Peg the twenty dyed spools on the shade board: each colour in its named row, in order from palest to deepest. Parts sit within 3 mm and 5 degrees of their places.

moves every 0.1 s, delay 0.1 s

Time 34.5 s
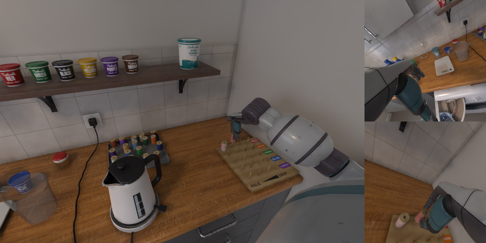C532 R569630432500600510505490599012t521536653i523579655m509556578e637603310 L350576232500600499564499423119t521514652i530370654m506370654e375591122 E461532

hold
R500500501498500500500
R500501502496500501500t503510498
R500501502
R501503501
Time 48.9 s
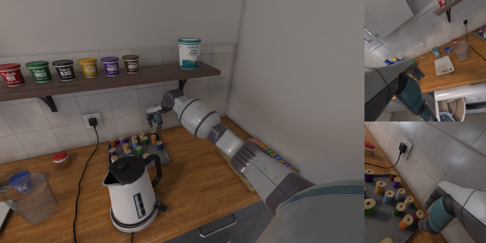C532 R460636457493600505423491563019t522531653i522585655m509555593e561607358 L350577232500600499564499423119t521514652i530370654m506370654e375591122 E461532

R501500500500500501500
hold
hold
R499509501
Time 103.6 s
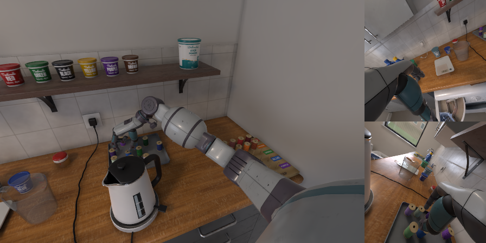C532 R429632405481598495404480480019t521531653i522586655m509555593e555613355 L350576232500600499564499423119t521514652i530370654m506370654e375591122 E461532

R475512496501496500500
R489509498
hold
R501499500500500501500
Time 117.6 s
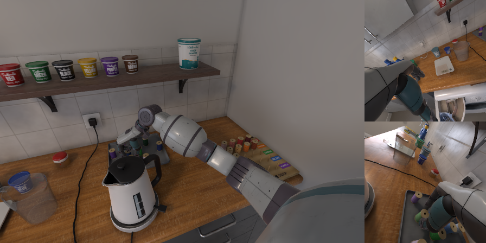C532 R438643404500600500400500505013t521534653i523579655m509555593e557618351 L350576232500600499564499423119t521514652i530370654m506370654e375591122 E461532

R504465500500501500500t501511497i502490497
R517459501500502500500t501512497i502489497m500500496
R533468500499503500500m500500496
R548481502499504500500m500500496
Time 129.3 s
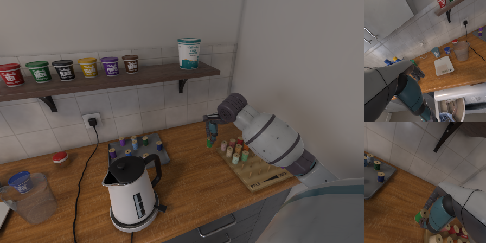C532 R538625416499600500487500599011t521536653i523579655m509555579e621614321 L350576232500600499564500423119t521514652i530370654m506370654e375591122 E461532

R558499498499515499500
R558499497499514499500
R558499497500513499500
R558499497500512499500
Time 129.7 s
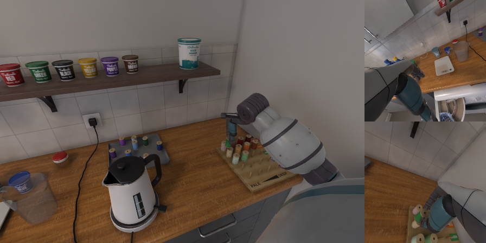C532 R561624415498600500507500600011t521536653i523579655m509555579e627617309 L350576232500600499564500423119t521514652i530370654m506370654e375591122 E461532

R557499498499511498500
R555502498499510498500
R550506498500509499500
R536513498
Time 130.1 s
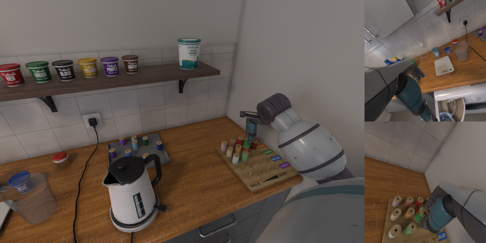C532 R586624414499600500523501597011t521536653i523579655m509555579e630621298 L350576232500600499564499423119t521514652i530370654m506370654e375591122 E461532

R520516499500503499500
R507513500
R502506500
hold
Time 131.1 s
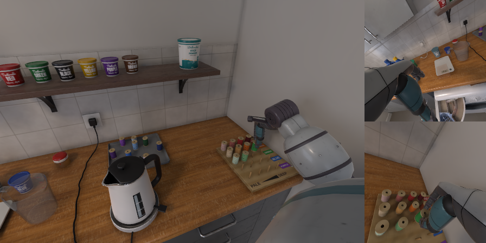C532 R591629413500600500525500597011t521536653i523579655m509555579e630623294 L350576232500600499564499423119t521514652i530370654m506370654e375591122 E461532

R500505500
R500506500
R500505500
hold
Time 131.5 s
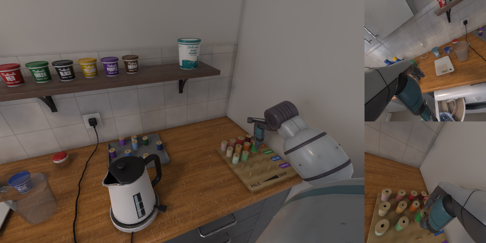C532 R592630413500600500525500597011t521536653i523579655m509555579e630624293 L350576232500600499564499423119t521514652i530370654m506370654e375591122 E461532

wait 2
R500499500
R500496500
R500496500
hold
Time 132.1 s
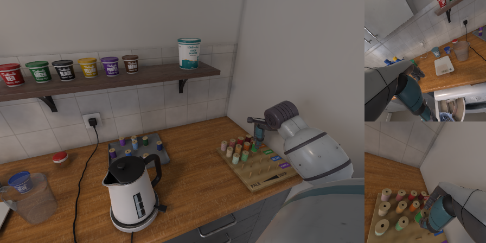C532 R592629413500600500525500597011t521536653i523579655m509555579e630623294 L350576232500600499564499423119t521514652i530370654m506370654e375591122 E461532

hold
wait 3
R499501500
R499502500
R500504500t503510498m500501499
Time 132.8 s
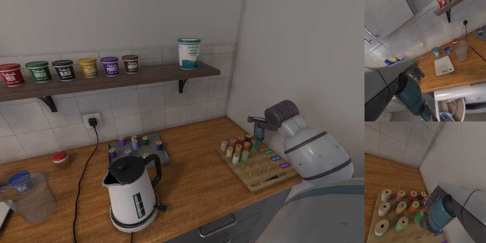C532 R591629413500600500525500597011t521536653i523579655m509555579e630623294 L350576232500600499564499423119t521514652i530370654m506370654e375591122 E461532

R500506500e502499497
hold
hold
hold
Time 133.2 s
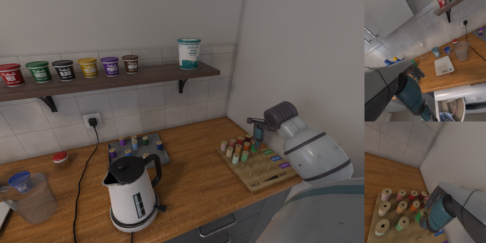C532 R591631414500600500525500597011t523536653i523579655m509556578e631623293 L350576232500600499564499423119t521514652i530370654m506370654e375591122 E461532

hold
R500499500
R500496500
R500496500
R500497500
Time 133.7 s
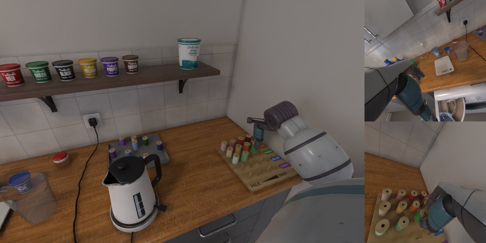C532 R591630413500600500525500597011t523536653i523579655m509556578e631623294 L350576232500600499564499423119t521514652i530370654m506370654e375591122 E461532

hold
Rt500510498
hold
hold
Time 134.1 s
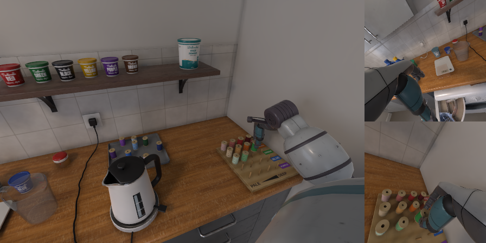C532 R591629413500600500525500597011t523536653i523579655m509556578e631623294 L350576232500600499564499423119t521514652i530370654m506370654e375591122 E461532

hold
R501501500
hold
R500503500
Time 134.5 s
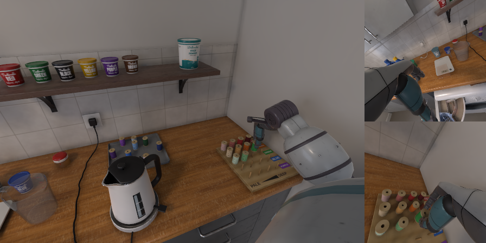C532 R591629413500600500525500597011t522536653i523579655m509556578e631623294 L350576232500600499564499423119t521514652i530370654m506370654e375591122 E461532

R500505500
R500505500
R500503500
hold
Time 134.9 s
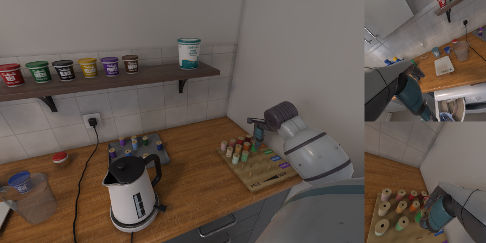C532 R592631414500600500525500597011t522536653i523579655m509556578e631623293 L350576232500600499564499423119t521514652i530370654m506370654e375591122 E461532

hold
R500499500
R500496500
R500496500
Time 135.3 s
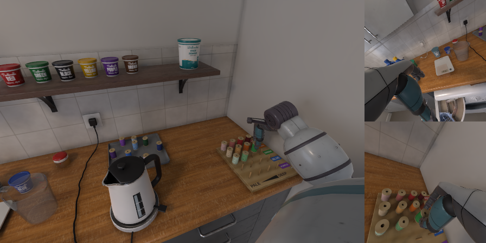C532 R591630413500600500525500597011t522536653i523579655m509556578e631623293 L350577232500600499564499423119t521514652i530370654m506370654e375591122 E461532

hold
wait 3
R499500500
R499501500
hold
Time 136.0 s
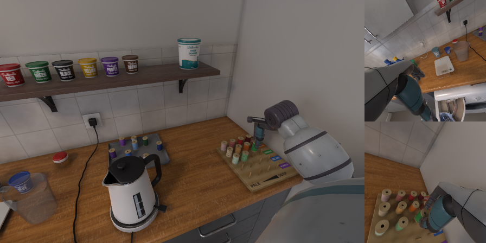C532 R591629413500600500525500597011t522536653i523579655m509556578e631623294 L350576232500600499564499423119t521514652i530370654m506370654e375591122 E461532

R500504500
R500506500
hold
hold
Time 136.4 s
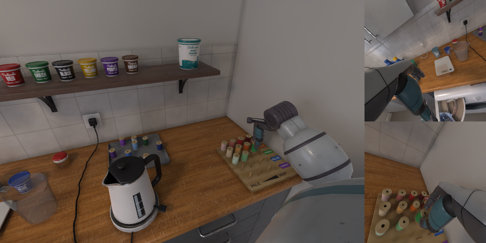C532 R591631413500600500525500597011t522536653i523579655m509556578e630623293 L350576232500600499564499423119t521514652i530370654m506370654e375591122 E461532

hold
R500511500t501508498i501493498
R500521501t500503499i500497499
R500526501t500499500i500501500
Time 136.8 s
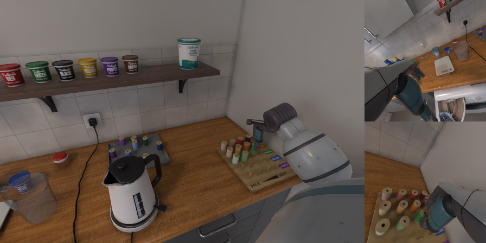C532 R591634413500600499525501597012t522536653i523579655m509556578e630624293 L350576232500600499564499423119t521514652i530370654m506370654e375591122 E461532

R501520501
R501513500t501500500i500502500
Rt501500500
Rt500498500i499503500
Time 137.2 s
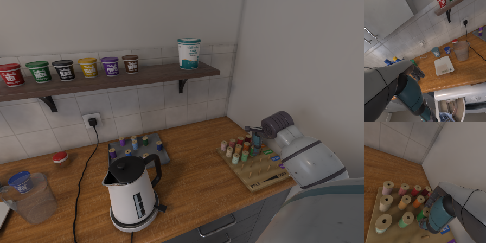C532 R591641413500600500525501597015t522533654i523580654m509556578e629627290 L350576232500600499564499423119t521514652i530370654m506370654e375591122 E461532

Rt500497500i499503500
hold
hold
Ri500501500m500499505
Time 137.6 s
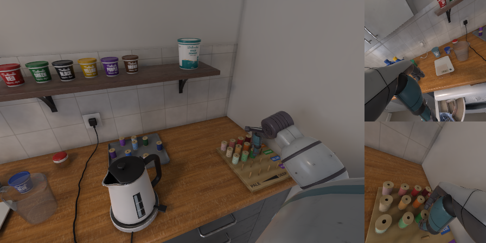C532 R591641414500600500525500597019t522530654i523583654m509556578e629627289 L350576232500600499564499423119t521514652i530370654m506370654e375591122 E461532

Rt500501499i500501500m500499507
R499493500i500501500m500500507
R497479501t500501500m500500508
R488471503500499500500i500501500m499500507e504489517
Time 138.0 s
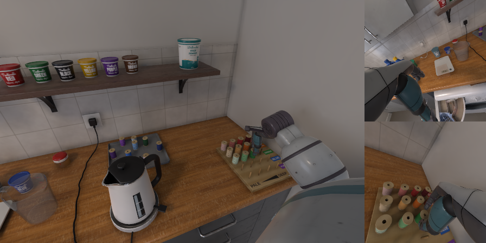C532 R591637414500600500525500597019t522531653i523585654m509555586e629626291 L350576232500600499564499423119t521514652i530370654m506370654e375591122 E461532

R472476505500497500500m500498505e501488523
R456486508501495499500m500500503
R446493510501494499500m500500502
R443499511501493499500
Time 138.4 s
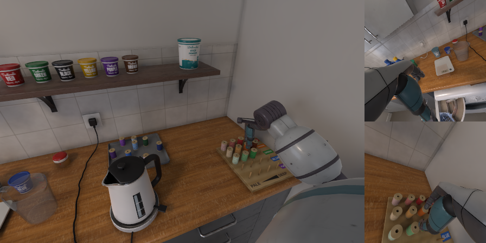C532 R579630416500600501521499598018t522531653i523586655m509554592e629623298 L350576232500600499564499423119t521514652i530370654m506370654e375591122 E461532

R442501511501491499500
R442501511501490500500
R442501510502489500500
R442502510502489500500
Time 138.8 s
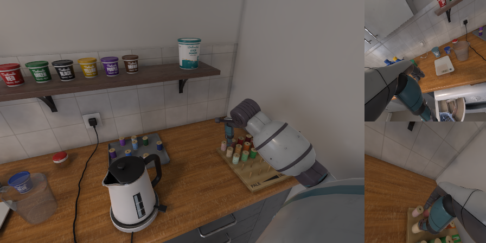C532 R555630420502600502509498600019t522531653i523586655m509554593e624619311 L350576232500600499564499423119t521514652i530370654m506370654e375591122 E461532

R442501510502489500500
R441501511502488500500
R441501511502488500500
R442501511502487499500
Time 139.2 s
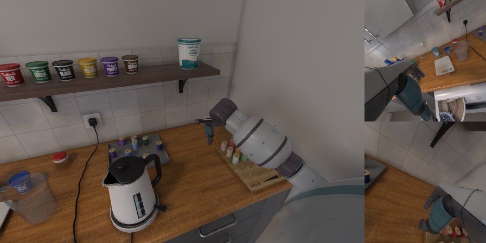C532 R532631425504600505493495600019t522531653i523586655m509554593e616618323 L350576232500600499564499423119t521514652i530370654m506370654e375591122 E461532

R442500511502487500500
R441501510502487500500
R441501510502488500500
R441501511502488500500
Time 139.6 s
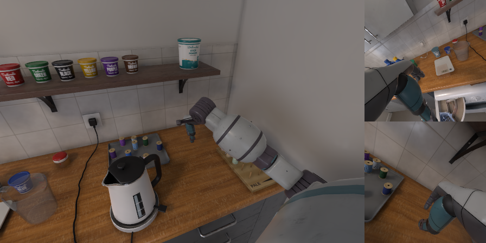C532 R509631429505600508476494597019t522531653i523586655m509554593e602618334 L350576232500600499564499423119t521514652i530370654m506370654e375591122 E461532

R441501511502488500500
R441502511502488499500
R441501510502489500500
R441501510502490500500
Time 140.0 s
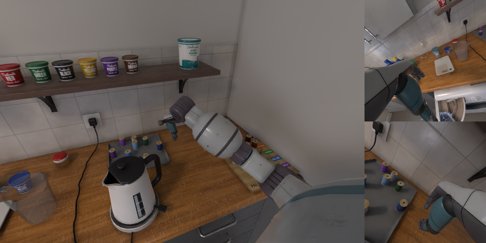C532 R485632434506599510460493592019t522531653i523586655m509554593e585619343 L350576232500600499564499423119t521514652i530370654m506370654e375591122 E461532

R441501510502490500500
R441502511502491500500
R443503511502492500500
R450506509502494500500
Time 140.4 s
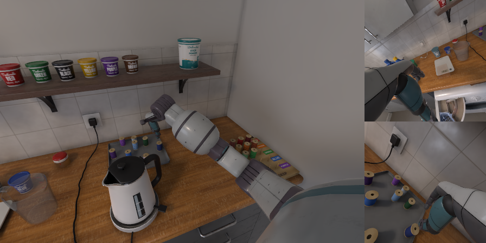C532 R462632438505599513449492586019t522531653i523586655m509554593e565620349 L350576232500600499564499423119t521514652i530370654m506370654e375591122 E461532

R463511506501496500500
R477512504501498501500
R490508501
hold
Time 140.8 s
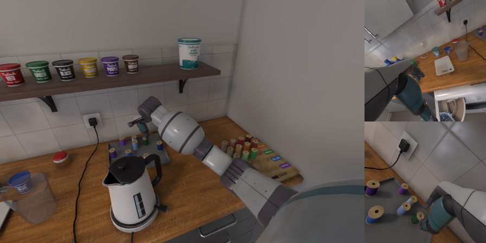C532 R449636440505599514445491583019t522531653i523586655m509554593e552619350 L350576232500600499564499423119t521514652i530370654m506370654e375591122 E461532

hold
hold
R500504502
R500507504
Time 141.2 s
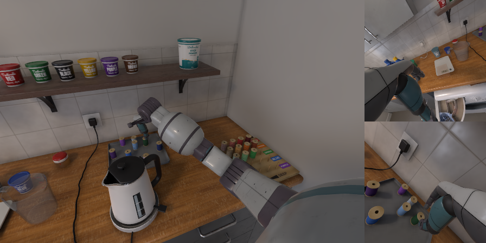C532 R449636441504599514445490583019t522531653i523586655m509554593e552620350 L350576232500600499564499423119t521514652i530370654m506370654e375591122 E461532

R501513503
R501516502
R500517500
R500514500
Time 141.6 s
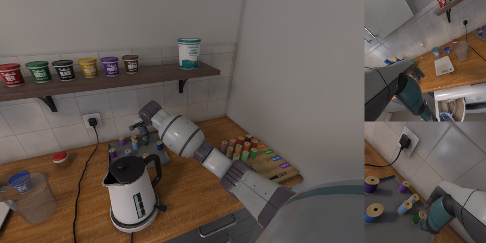C532 R449642441504599514445490583019t522531653i523586655m509554593e552621349 L350576232500600499564499423119t521514652i530370654m506370654e375591122 E461532

hold
R500503500
hold
hold
hold
